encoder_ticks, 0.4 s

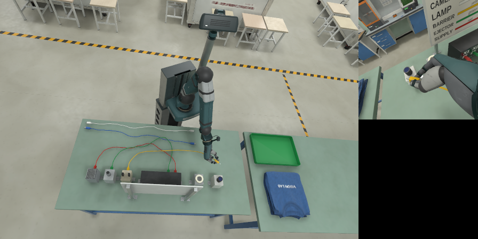R joints 6 11 143 -22 85, 534 -17 1023, 63 53 -56, 40 -85 -35, 0, tips 19 37 124, 16 58 125, 6 45 63. Torso joints 660. Base. Camera 704 -592 2248, -39 35 -85, 48 87 14
2120,2168,3676,1795,3018,0,19,37,124,16,58,125,6,45,63,660,0,0,2048

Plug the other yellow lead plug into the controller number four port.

2288,2161,3678,1811,3030,0,21,69,108,23,25,107,6,45,63,660,0,0,2048
